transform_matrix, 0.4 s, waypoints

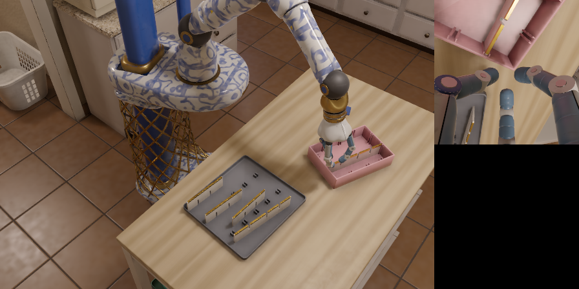R 603 -213 107, 20 -11 -97, 75 -62 22, 22, tips 0 -19 146, 17 9 147, -16 10 146. Base. Camera 641 -1093 1085, -29 61 -74, 91 40 -2
matrix: 0.627 0.753 0.198 0.603 0.778 -0.619 -0.108 -0.213 0.041 0.222 -0.974 0.107; gripper: 0.022; thumb: 0.000 -0.019 0.146; index: 0.017 0.009 0.147; middle: -0.016 0.010 0.146
base: 0.000 0.000 0.000

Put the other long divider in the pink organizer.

matrix: 0.524 0.826 0.208 0.520 0.840 -0.463 -0.282 -0.355 -0.137 0.323 -0.937 0.112
